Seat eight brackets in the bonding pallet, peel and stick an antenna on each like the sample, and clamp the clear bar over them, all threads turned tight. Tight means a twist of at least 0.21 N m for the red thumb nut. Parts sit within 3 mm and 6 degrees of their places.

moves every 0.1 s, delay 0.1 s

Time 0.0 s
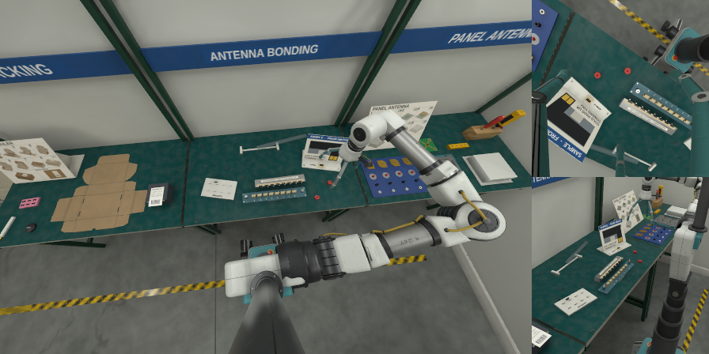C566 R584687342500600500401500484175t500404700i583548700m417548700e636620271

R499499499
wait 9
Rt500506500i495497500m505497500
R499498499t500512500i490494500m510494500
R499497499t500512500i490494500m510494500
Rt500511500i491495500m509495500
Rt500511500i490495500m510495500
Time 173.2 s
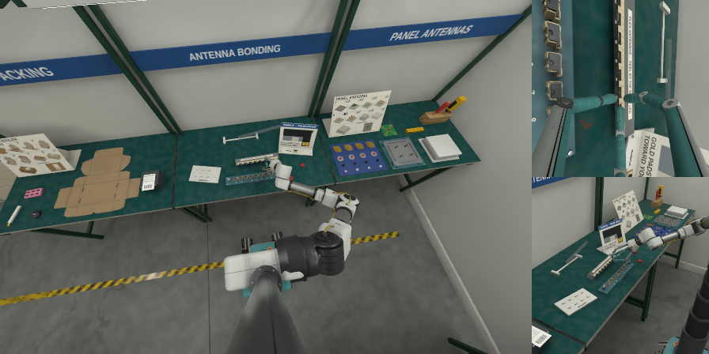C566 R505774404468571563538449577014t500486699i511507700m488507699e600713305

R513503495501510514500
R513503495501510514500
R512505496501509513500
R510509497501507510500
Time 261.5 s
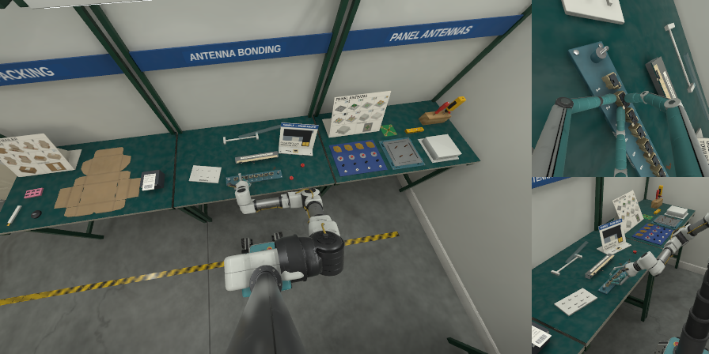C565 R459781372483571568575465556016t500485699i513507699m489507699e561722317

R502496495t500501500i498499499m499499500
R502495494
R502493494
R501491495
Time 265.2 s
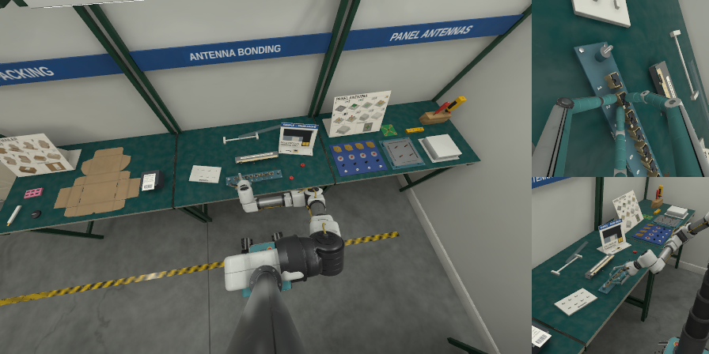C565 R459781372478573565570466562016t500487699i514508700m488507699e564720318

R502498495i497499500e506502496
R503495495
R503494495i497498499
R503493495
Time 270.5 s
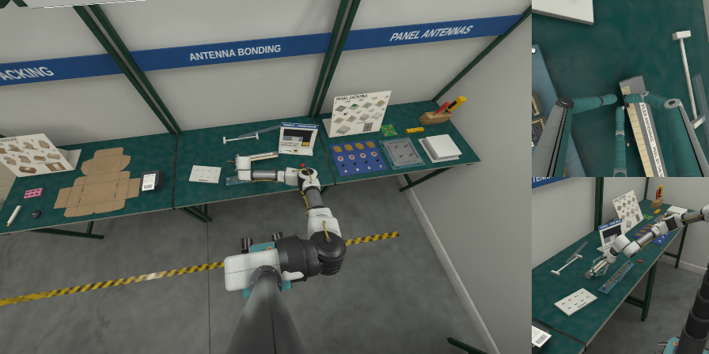C566 R455781403479587545559475577016t500487699i512508699m487507700e553700335

hold
Ri499498500m502500499
Ri499497500
hold
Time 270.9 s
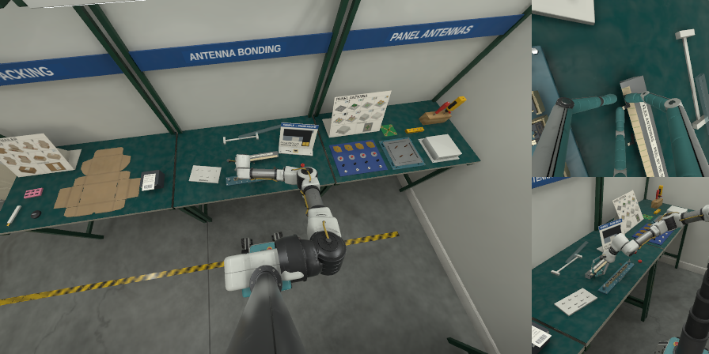C566 R455781402479588543559476577016t500487699i513508700m487507700e552699335

Ri498497500
Rm503500499
R499499500
hold
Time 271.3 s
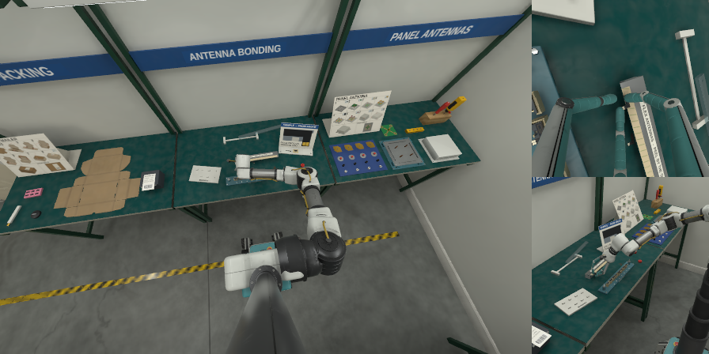C566 R455781402479588543559476577016t500487699i513507700m487507700e552699335

hold
Ri498498499
hold
Ri498498499m504500499
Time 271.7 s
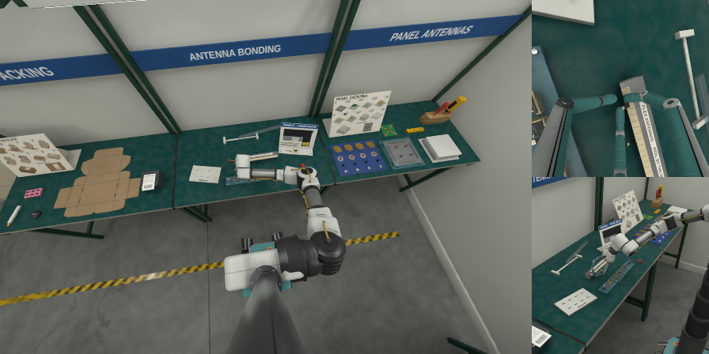C566 R455781403479588543559476577015t500487699i513506700m487507700e552699335

hold
hold
R499498499499500499500i497499499
Ri497499500
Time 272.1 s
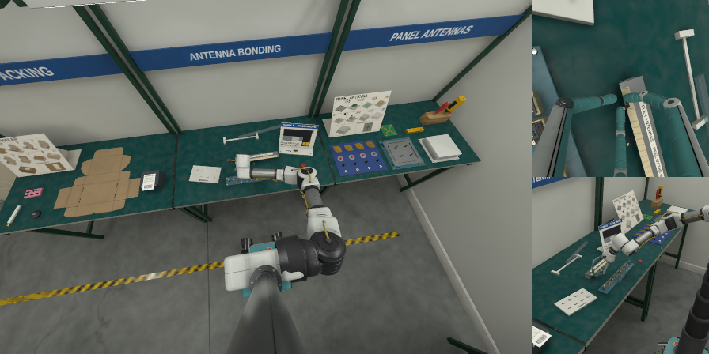C566 R455780403479588543559476577014t500487699i512506699m489507699e552699335

R498498500498500499500m502499500
R499498500498500499500i498500500
R499499500m501499500
hold
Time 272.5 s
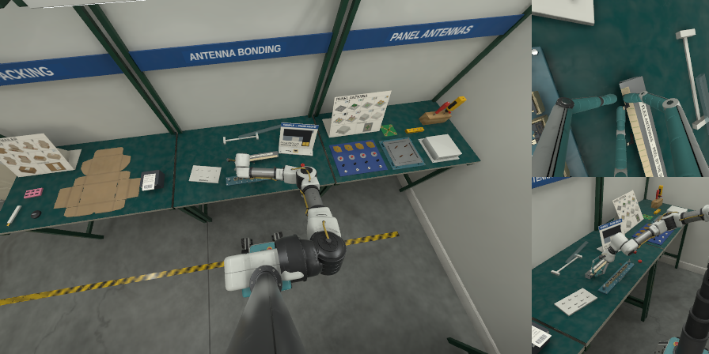C566 R455780403480589541559477578013t500487699i512506700m489507699e551698336

hold
Ri498501500
Rm501499500
Ri499501500
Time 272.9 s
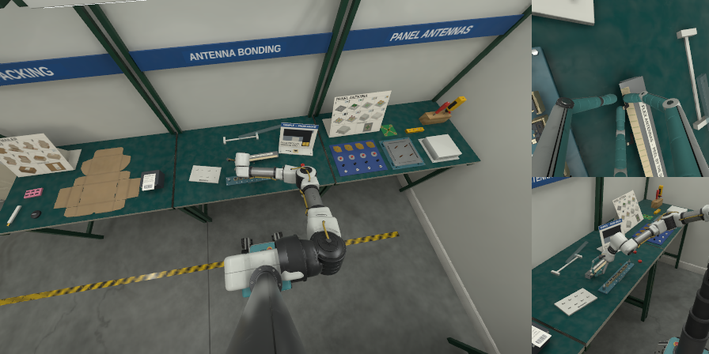C566 R455780403480589541559477578013t500487699i511506700m489507699e551698336

R499499499
Ri499500499
R499499499501500500500m501500499
R500500498506500502500
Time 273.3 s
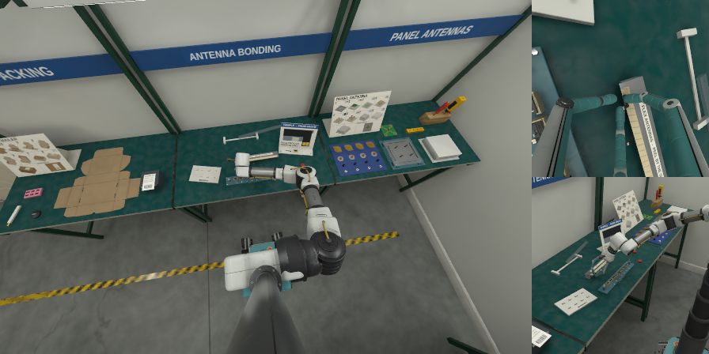C566 R455780403481589541559477578014t500487699i511507700m488507700e551698336

R502500497511500505500i501500500
R503501495515500507500m499500500
R504500495516500508500
R503500497512500506500
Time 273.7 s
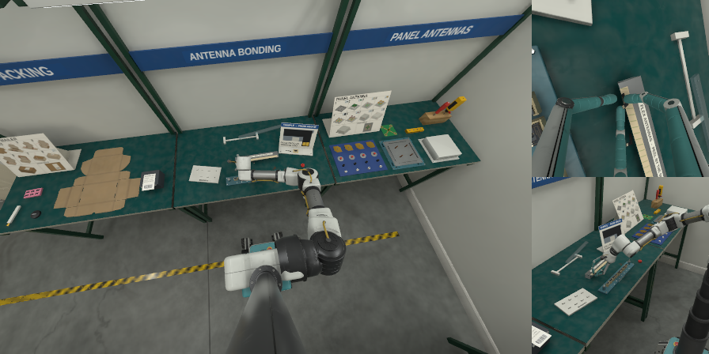C566 R455780403477585548560473576013t500487699i511507699m489506699e555701334

R502499498
R503499500
R503498500
R502495499e504495502
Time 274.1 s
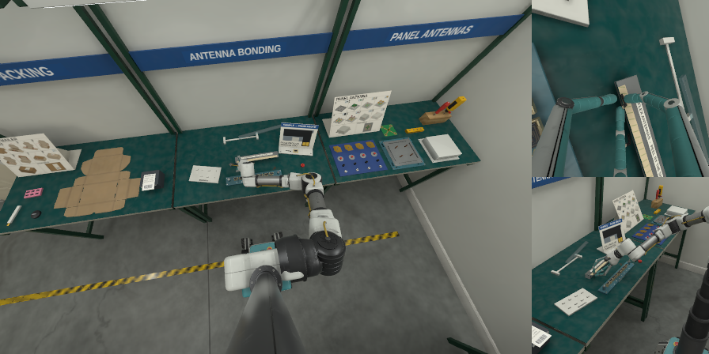C566 R456780403473578556561469573014t500487699i511507699m488506699e559705331

R502492499
R501490498
R500489498
R500491498
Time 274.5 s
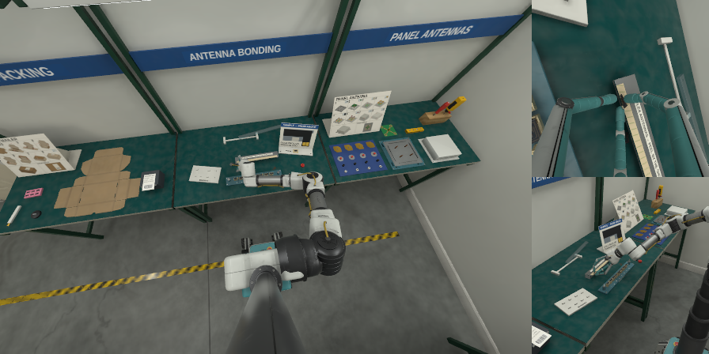C566 R457779403473578557561468573014t500487699i511507699m488506699e560704331

hold
hold
hold
hold
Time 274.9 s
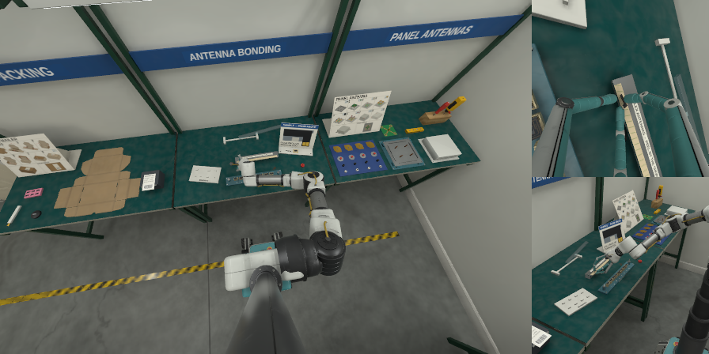C566 R457777403473578557561468573014t500487699i511507699m488506699e561703332

R496497488500501500500
R493496476500503500500
R490495462500505500500e497509495
R488495455500506500500e494511494
R488495451500507500500e492513493
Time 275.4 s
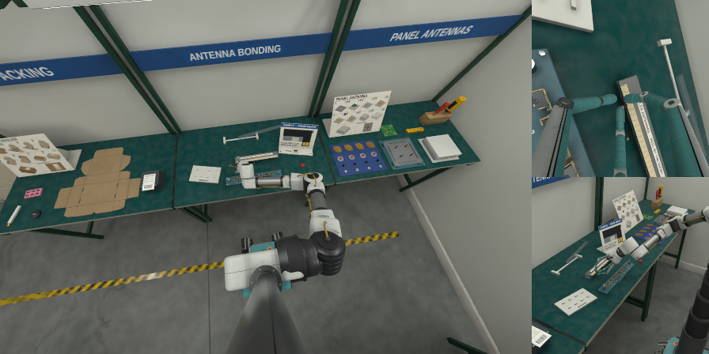C566 R456776398474578557563469571014t500487699i511507699m488506699e560705331

R487495449500507500500e489515491
R487494449500507500500e487516490
R487494450500507500500e485515490
R489498458500506500500
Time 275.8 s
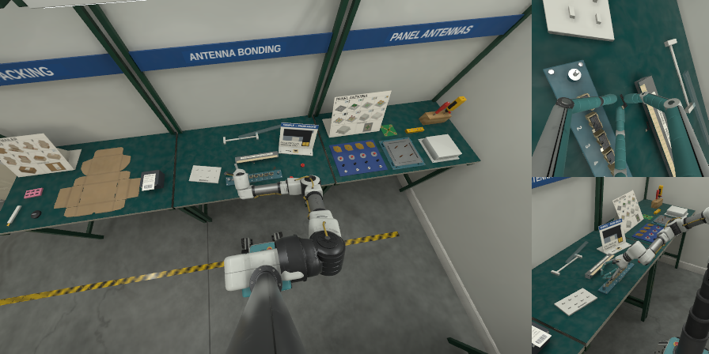C566 R452774382478578559568469567014t500487699i511507699m488506699e558709328

R491501467
R495503479500503500500
hold
hold
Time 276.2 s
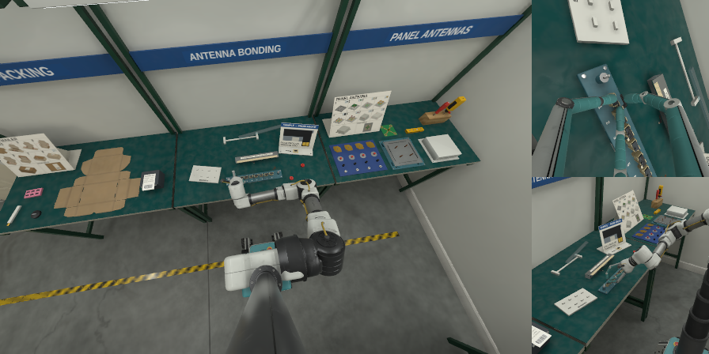C566 R450775371481578560571469563014t500487699i511507699m488506699e554713326

hold
R499499499
hold
R499500499
R500505499501499499500
R500510500
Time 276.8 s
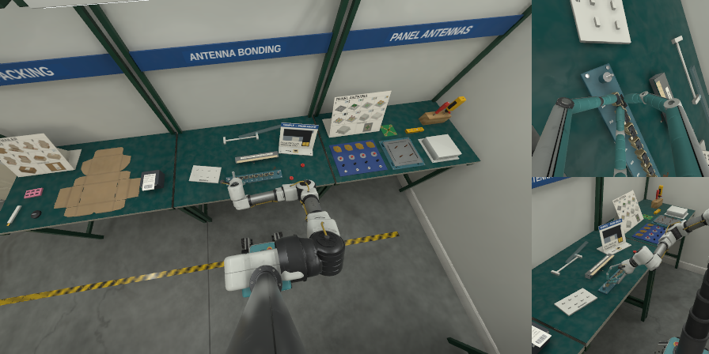C566 R450775371482578560572469562014t500487699i511507699m488506699e554714325

R500512499
R499510499
R499507499
R500505500
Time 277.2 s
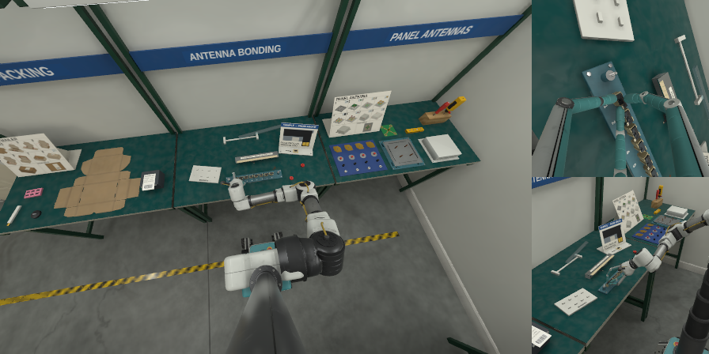C566 R450778371482578560571468563014t500487699i511507699m488506699e553715324

R500505500e501499501
R500505499
R499504499
R499503499
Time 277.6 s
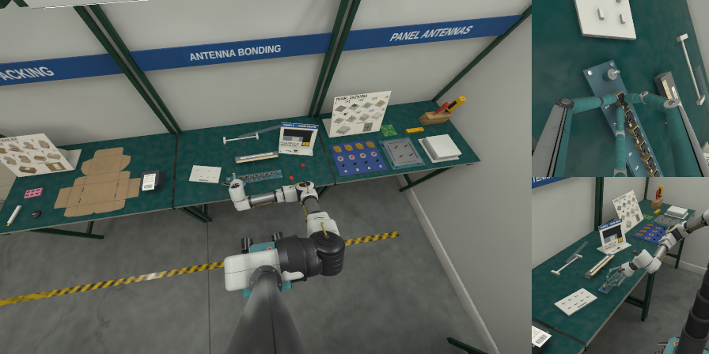C566 R450780371482578560571468563014t500487699i511507699m488506699e553715324

R499503498504500501500
R500504497508500502500e505513488
R500504496512500503500i500500501e507522479
R501504496513500504500i500499501m499500501e508526474
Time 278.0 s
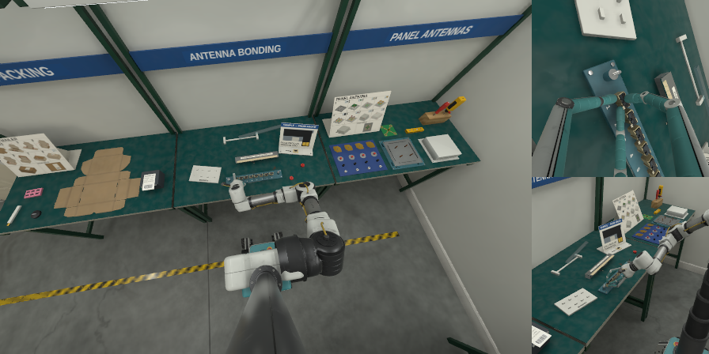C566 R450781371481576563571467562014t500487699i512507699m488507699e554717323

R501501496m499500501e507523476
R502499495e506517481
R502496495
R502495494
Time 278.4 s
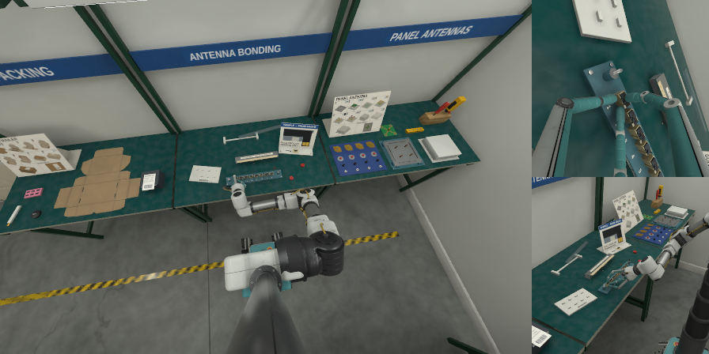C566 R450781370479568570573463558016t500487699i513508700m488507700e555724316

R502493494501500500500i498499499
R502490496i499500499
R502488497502500500500
R501487497
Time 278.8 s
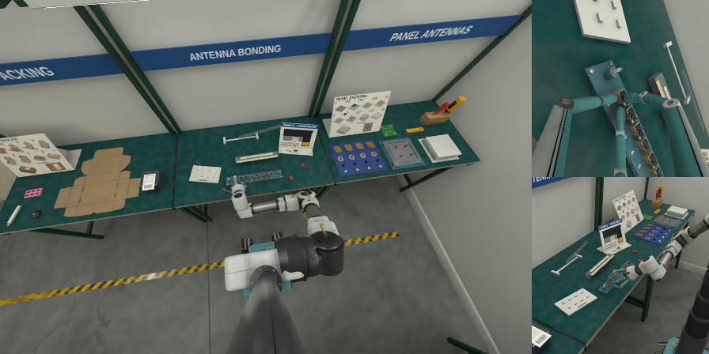C566 R451779369478567571573463558014t500487699i511506699m488507700e557725314

hold
R499494498501500500500
hold
hold
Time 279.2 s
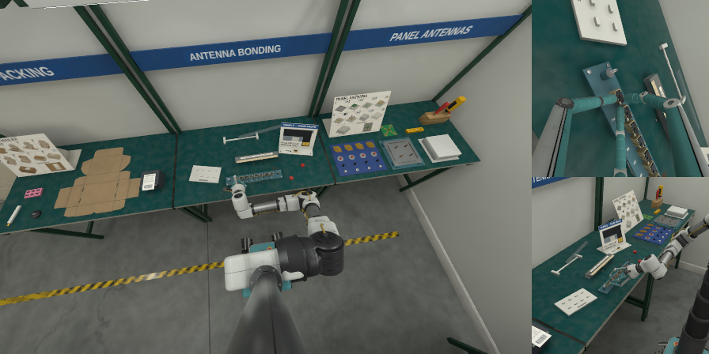C566 R451776369478566572573462557014t500487699i511507699m488507700e557725315

hold
R501489503500499498500t500497500i503502500m498501499
R503480507500499496500t500491500i508504500m493504499e502489512
R507478516499497492500t500486500i512507500m488507500
R511483523498495488500t500484500i514508500m486509500
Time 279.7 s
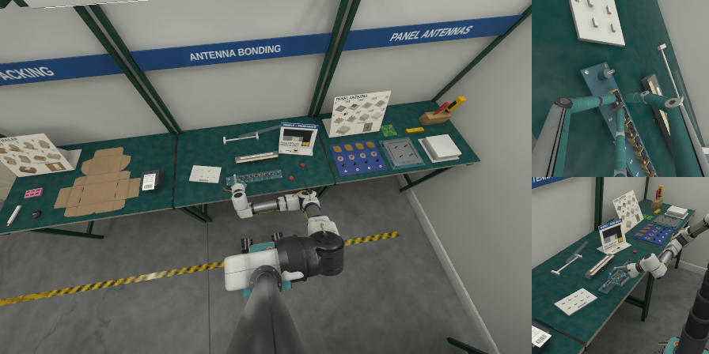C566 R452774369479566572572461558021t500483699i515509699m485508699e557724316

R514490529497494485500t500484500i515509500m485509500
R515493531497494484500t500484500i514508500m486508500
R515495532497493484500e499476522
R515495532497493483500t500495500i505503500e499475522
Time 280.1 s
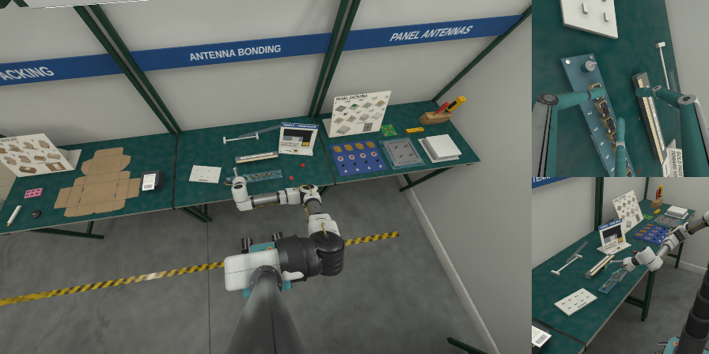C566 R456770377484571569562453562064t500461699i533519699m467519699e558718322

R515495532496493483500e498474521
R515495532496493483500e497475519
R515495532496493484500e496475518
R514495532496492484500
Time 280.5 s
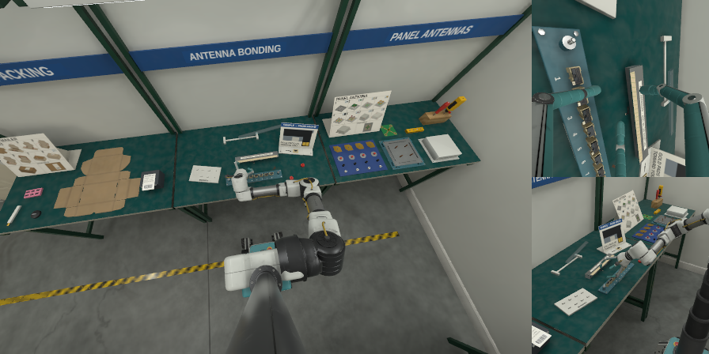C566 R462769387492575566548445568074t500456699i538522699m463522699e557710328

R515495533495492484500
R514495533495492484500
R514495532495492484500
R514497531495492485500
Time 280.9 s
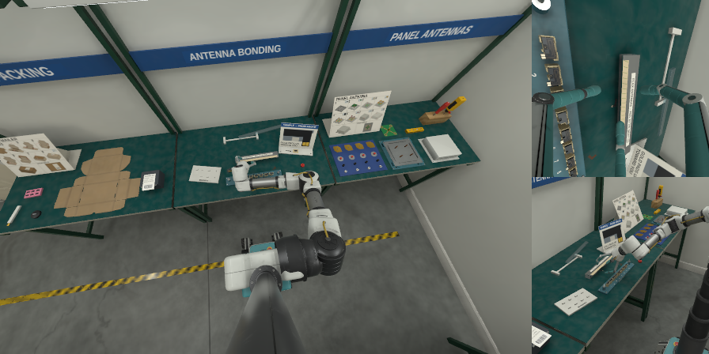C566 R467769398500579562532442574074t500456699i538522699m463522699e555703333

R513500528495493487500
R511505523496494489500e491486508
R507510515497496493500
R504514509
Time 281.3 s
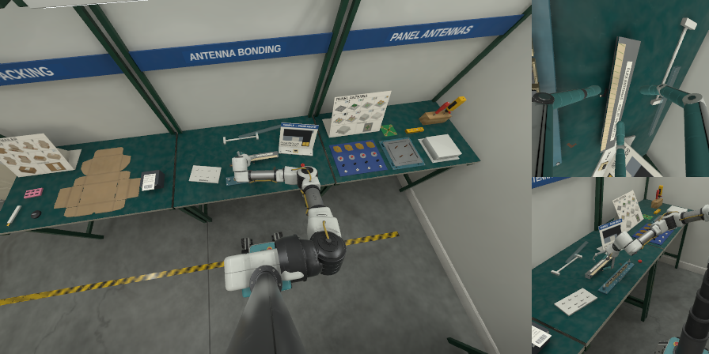C566 R472769407508581558517442580074t500456699i538522699m463522699e552697336

R502515506
R501514505500500499500
R501512506
R500510507
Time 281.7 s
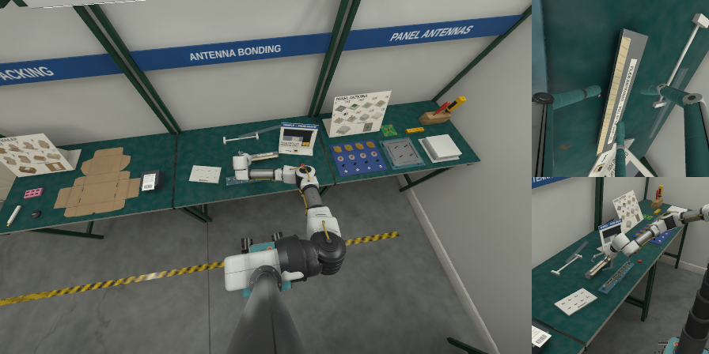C566 R473774409509582557514443581074t500456699i538522699m463522699e550697336

R500510507
R500509507
hold
R500503502
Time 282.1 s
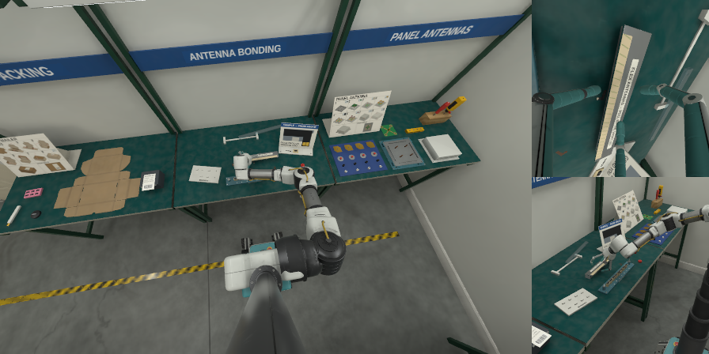C566 R473777412510582557514443581074t500456699i538522699m463522699e548699335

hold
hold
hold
R499500505
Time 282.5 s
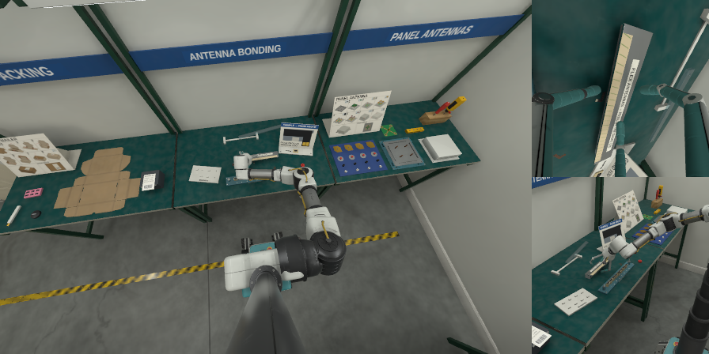C566 R474778413510582557514442581074t500456699i538522699m463522699e548699335

R500501510
R499502513
R500503513
R501503509
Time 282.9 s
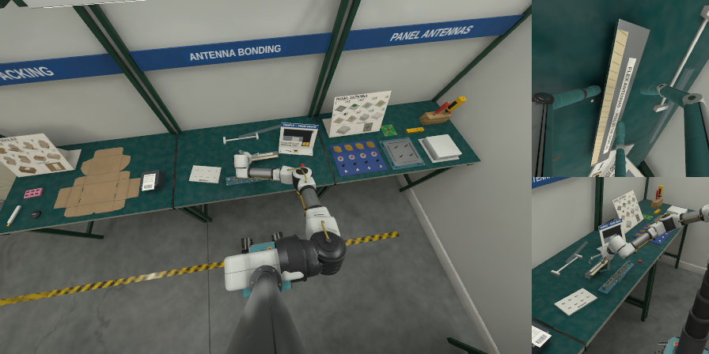C566 R474779416510582557514443581074t500456699i538522699m463522699e547699335

R502503505
R504502502
R505501500e504497502
R506500499
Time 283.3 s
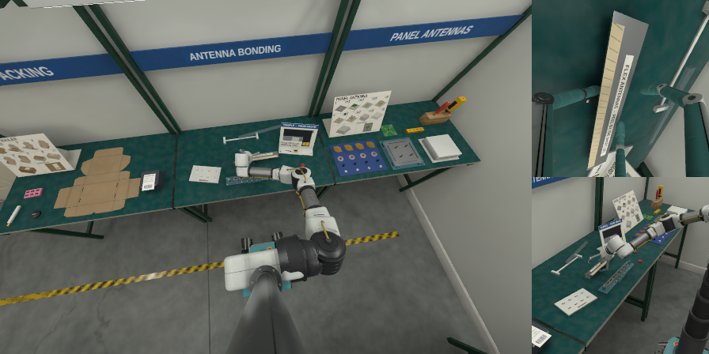C566 R475780418510582557514442581074t500456699i538522699m463522699e546699335

R507499499
R507499498
R507499498
R507499497t500498500
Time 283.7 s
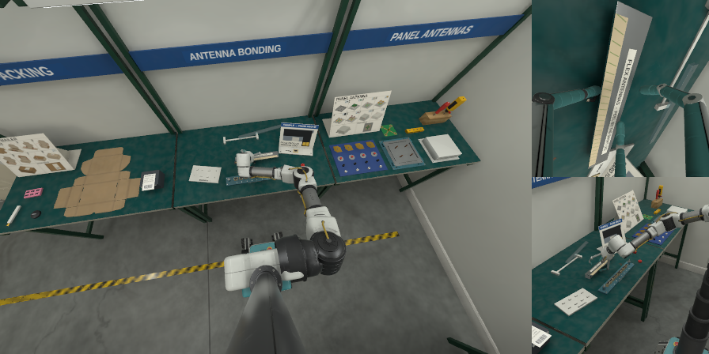C566 R477780418510582557514443581074t500457699i538522699m463522699e548698336

R507499497
R507499497
R507499497
Rt500498501
